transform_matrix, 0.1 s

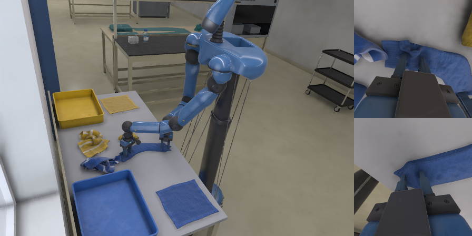R 279 2 838, 0 0 -100, 96 -27 0, 34. L 555 39 838, 0 0 -100, -78 -62 0, 34. Base. Camera 703 1432 2045, -27 -80 -54, -96 26 11
right matrix: 0.270 0.963 0.005 0.279 0.963 -0.270 -0.001 0.002 0.000 0.005 -1.000 0.838; gripper: 0.034
left matrix: 0.621 -0.784 -0.002 0.555 -0.784 -0.621 -0.002 0.039 0.001 0.003 -1.000 0.838; gripper: 0.034
base: 0.000 0.000 0.000

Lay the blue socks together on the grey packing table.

right matrix: 0.270 0.963 0.002 0.277 0.963 -0.270 0.000 0.003 0.000 0.002 -1.000 0.838; gripper: 0.041
left matrix: 0.619 -0.785 -0.002 0.558 -0.785 -0.619 -0.002 0.041 0.000 0.003 -1.000 0.838; gripper: 0.042
